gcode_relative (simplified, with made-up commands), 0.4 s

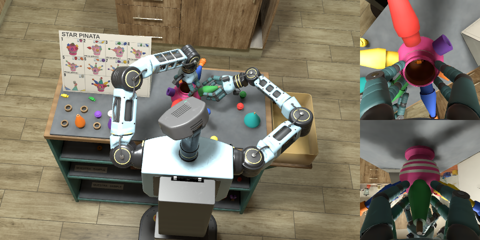R 494 -81 1006, -7 88 -47, -100 -9 0, 39, tips 19 -27 132, 19 28 131, -19 28 131, -19 -28 131. L 486 14 1033, 1 0 -100, 65 76 0, 54, tips 19 35 131, 19 -35 131, -19 -36 131, -19 35 131. Base. Camera -635 45 2566, 53 -1 -85, 5 -100 4

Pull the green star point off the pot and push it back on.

T1 G91 G1 X-0.3 Y0.5 Z-0.5 A0.0 B0.0 C0.0 S12.3
T1 M100 (thumb) 0.0 3.1 -2.4
T1 M100 (index) 0.0 -6.0 -2.6
T1 M100 (middle) 0.0 -5.7 -2.3
T1 M100 (ring) 0.0 5.7 -2.3
T2 G91 G1 X0.0 Y0.0 Z0.0 A0.0 B0.0 C0.0 S38.9
